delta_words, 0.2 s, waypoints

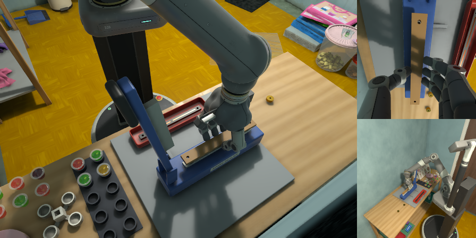R 118 562 361, -2 100 1, -52 -1 85, 25, tips 0 -25 175, 30 23 178, 0 24 177, -30 24 177. Base. Camera 686, 0 80 60, 100 0 0

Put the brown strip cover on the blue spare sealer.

R left 1 down 1 near 1 close 14t500512496i500493498m500495499r500494498 B500500500
